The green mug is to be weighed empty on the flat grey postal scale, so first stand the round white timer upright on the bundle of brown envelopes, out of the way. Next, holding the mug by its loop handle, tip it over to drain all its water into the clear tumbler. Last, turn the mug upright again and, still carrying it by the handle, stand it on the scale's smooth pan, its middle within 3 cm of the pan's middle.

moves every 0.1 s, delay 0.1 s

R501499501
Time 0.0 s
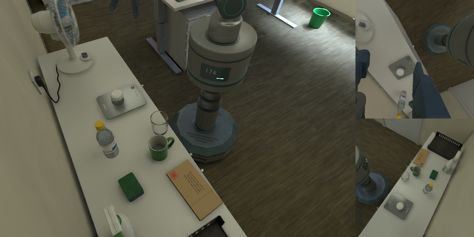C552 R458625481500600499596500473090e538510490

R500503497
R499509492500501501500
R498518483499504503500
R496526475499506505500
R495532469498508507500
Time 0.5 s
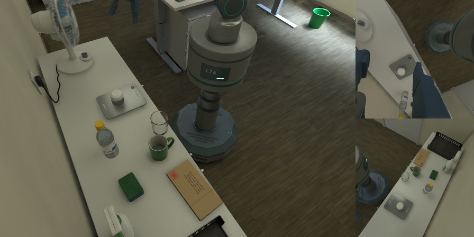C552 R456631476498600499595502469090e535511489

R495534465496510509500
R496534465494512510500
R496532466493514510500
R496531467492514510500
R495530468491514509500
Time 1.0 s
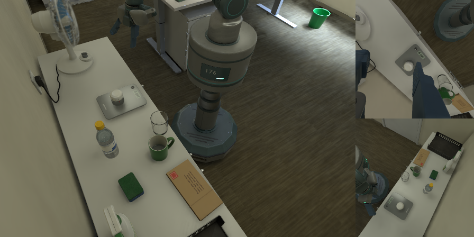C552 R453649458482598494585513450090e526514482

R496529469490513508500
R495528470490513508500
R496528471490513507500
R496526473490512506500
R494528474489512506500
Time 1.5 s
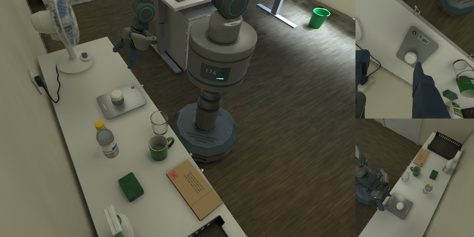C552 R450665443467593485569513429090e515521472

R493531471488512505500
R490534472488512504500
R487535476489511504500
R487529484491509503500
R490521490493506502500
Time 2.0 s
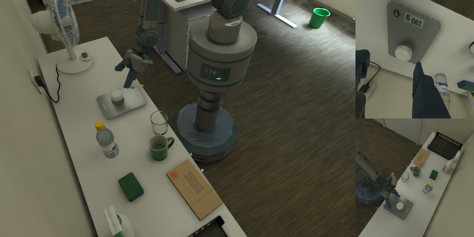C552 R444683429456587477551503414090e500534460

R494511496496504501500
hold
hold
hold
hold
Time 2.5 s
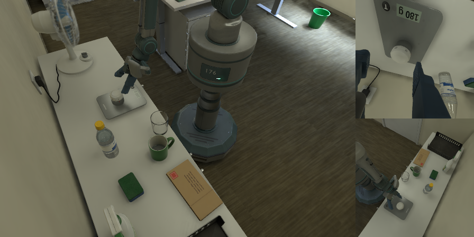C552 R441687428454585475547500412090e495541457

hold
R502498501
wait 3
R497506500
R493514499
R488524497500501500500
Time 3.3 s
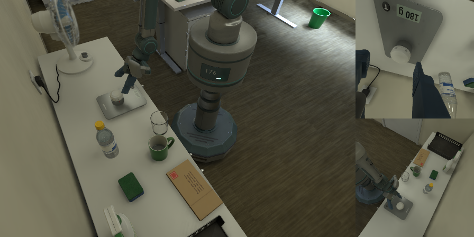C552 R441688428454585475547500412090e494541457

R484528496500502501500
R484527496
R486522498
R490515500499501501500
R493511501
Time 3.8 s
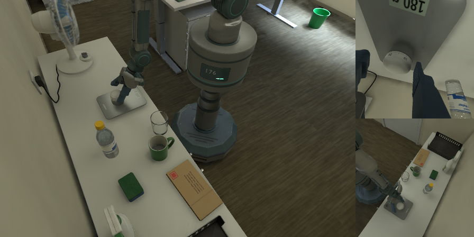C552 R433702426453585476546500411090e485554453

R495506501500501500500
R496504501
R498501501
hold
hold
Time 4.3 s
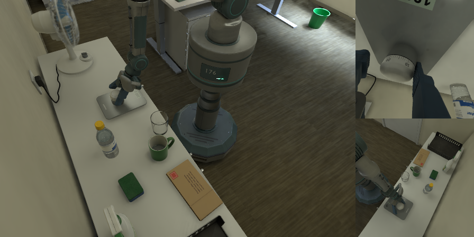C552 R430706426453585477545500411090e482559453

R501498501500500500462
hold
hold
hold
hold
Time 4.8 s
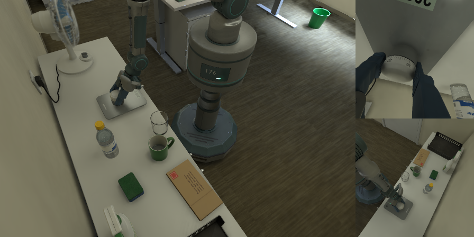C552 R430706426453585477545500410065e482559453

hold
R502491500
R504483498500499500500
R509471492500497501500
R515463484500496501500
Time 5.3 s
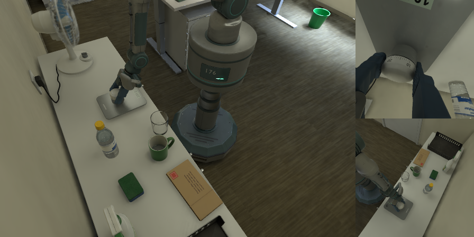C552 R431702425453585476545500411064e484556453

R523461476500494500500
R528463470500492500500
R532468466500490500500
R534472463500490500500
R536477462500489500500
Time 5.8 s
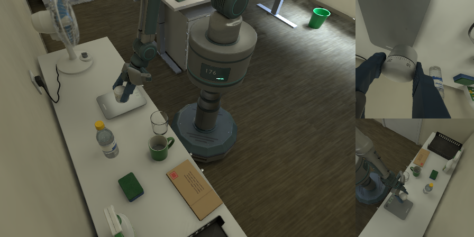C552 R444684411456585470557501418064e498541450

R536480461500489500500
R537483460500489500500
R538486459499488500500
R538488459499488500500
R538490459500488499500
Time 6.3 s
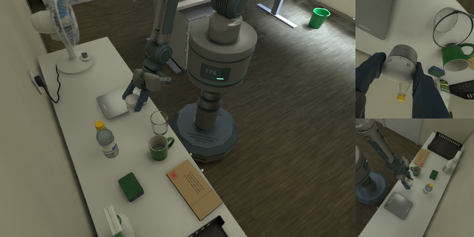C552 R463675389462585462572501431064e513534443

R539493458500489499500
R539495458500489500500
R539498458499489500500
R539500459499489500500
R539502459499489500500
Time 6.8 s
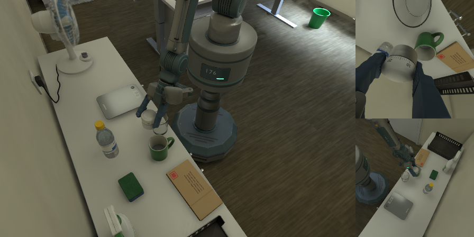C552 R482674367471585456584501446064e523534435

R539504459500489500500
R539506459500490500500
R538509459500490500500
R538512460499491500500
R537515461499491500500
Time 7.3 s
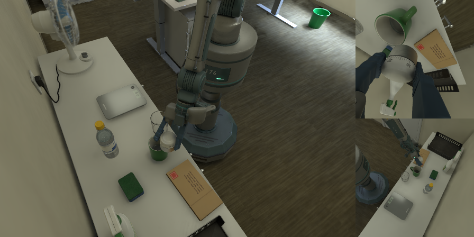C552 R501678345480585452593501463064e532540424

R536519462499492500500
R534522464500493500500
R532527466500493500500
R530531468499493500500
R524535475499495500500
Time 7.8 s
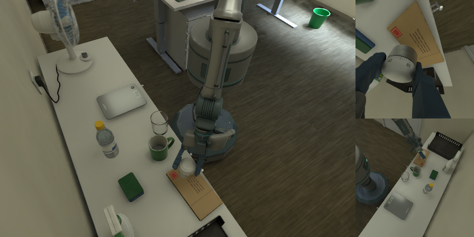C552 R519690325487585449597501476064e539553410

R517534482499497500500
R509527490
R504518496499499500500
R500508500
R499502502
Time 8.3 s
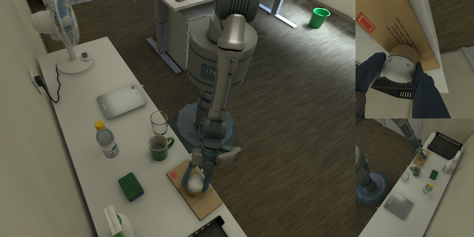C552 R526704317489585448598500480064e542568401

hold
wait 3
R499498501
R498498501
hold
hold
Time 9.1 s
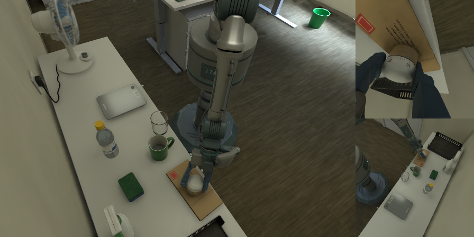C552 R525705318489585448598500480064e542569401

hold
R500499501
R500501501
R500503501
R500503501
R500503501
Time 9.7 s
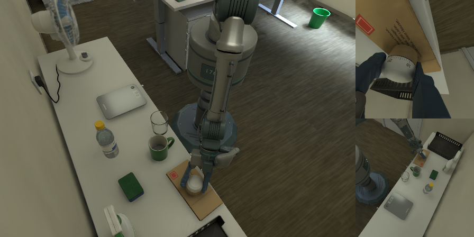C552 R525706318489585448598500480064e541570400

R500502501
R500498501
hold
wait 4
R500498501500500500526
hold
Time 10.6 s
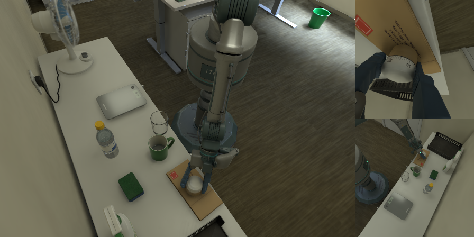C552 R525707318489585448598500480064e541570400

hold
hold
hold
hold
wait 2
R503494503500501500500
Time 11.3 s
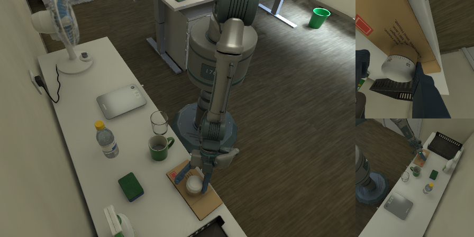C552 R525707318489585448598500480090e541570400

R506487506499502499500
R508478509498503498500
R508472514497505498500
R508464519495508498500
R508458524493511497500
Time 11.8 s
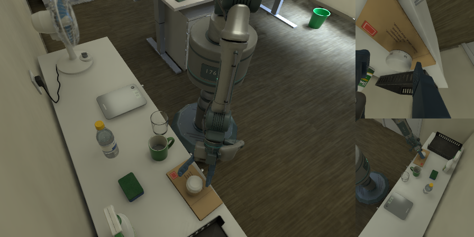C552 R528697322488583446597497474090e544562403

R508456529493513497500
R507459533493513498500
R505464538494514500500
R502471543495515500460
R497481547496516501460
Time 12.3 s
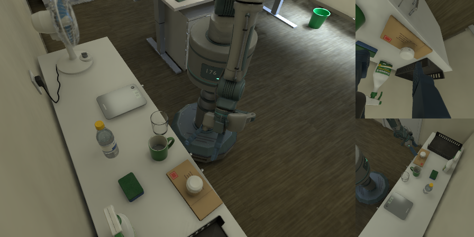C552 R532677339476576440588490453090e551542416

R491491550498517503460
R483502549500518504468
R476510545501518505500
R470517537502518506500
R466522530502517507500
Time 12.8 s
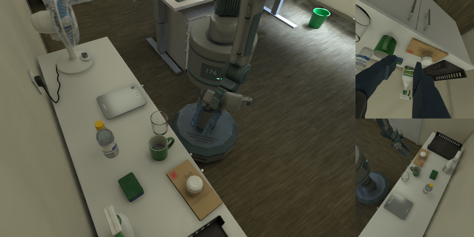C552 R524676363454573449570494429042e555536422

R464525520501516507500
R465526511500515506500
R473521503500512504500
R482514498499508503500
R491506498
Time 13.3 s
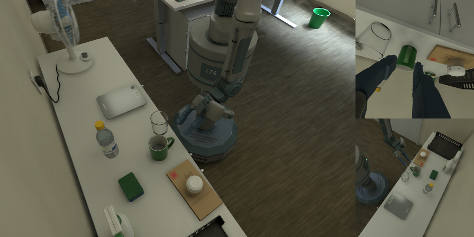C552 R508687370437568463550500413042e551549411

R497502500500501501500
hold
hold
hold
R500499501
R497501500
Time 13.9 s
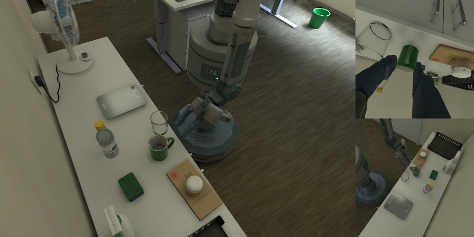C552 R507689370435567464549501413042e551551409

R492505499
R486511496
R480516494
R479518494
R481515496
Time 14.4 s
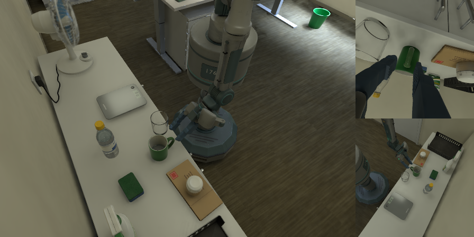C552 R500694367435567465548501413042e546556407

R486511498499500500500
R489508500
R492505501
R494503501
R497502501
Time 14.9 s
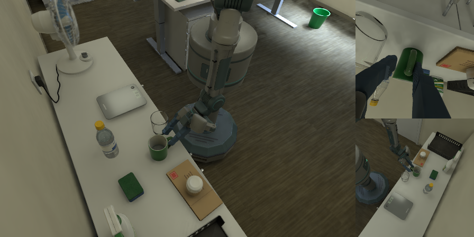C552 R494700366435567464549500413042e539562404

hold
hold
hold
hold
hold
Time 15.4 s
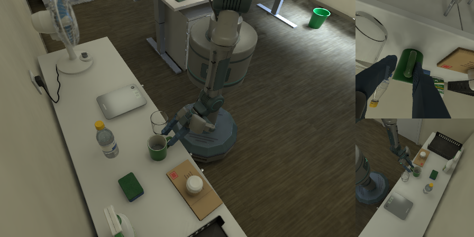C552 R493701367435567464548500413042e539563404

hold
hold
R500499500500500500460
R500499500500500500460
R500499500500500500460
R500499501500500500461
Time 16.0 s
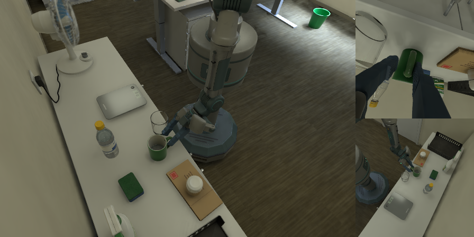C552 R493701366435567464548500413030e539563404

hold
hold
hold
hold
R503493501
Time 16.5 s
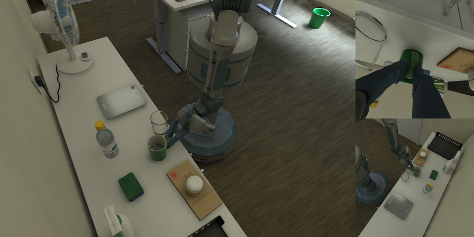C552 R493701366435567464549500413013e539563404

R506487501500501500500
R513481503500503501500
R522480506500504501500
R531481511499505501500
R535483515499507501500
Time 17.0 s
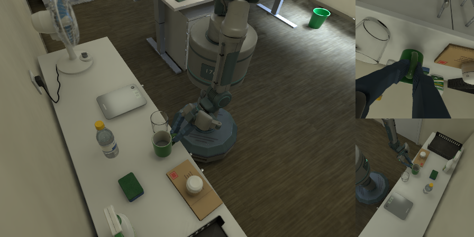C552 R500694368434568467544500410013e544557406

R536486521500509500500
R535488524500510500500
R532491530500511500500
R528492534500512501500
R521493539501512501500
